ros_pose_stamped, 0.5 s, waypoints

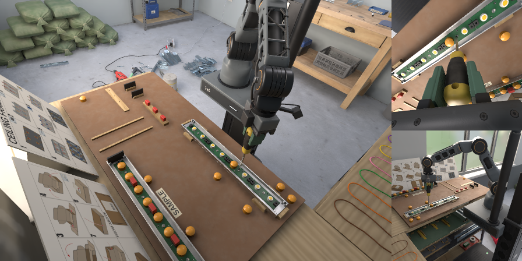R 391 359 206, 0 0 -100, 42 91 0, 31. Base. Camera 850 581 680, -50 -50 -71, -77 64 9
pose: {position: {x: 0.3914, y: 0.3587, z: 0.2061}, orientation: {x: 0.215, y: 0.977, z: 0.002, w: 0.002}}
gripper: {position: 0.0308}
base: {forward: 0.0000, left: 0.0000, turn_left: 0.000}

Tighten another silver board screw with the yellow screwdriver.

pose: {position: {x: 0.3937, y: 0.3599, z: 0.2019}, orientation: {x: 0.716, y: 0.698, z: 0.003, w: 0.002}}
gripper: {position: 0.0215}
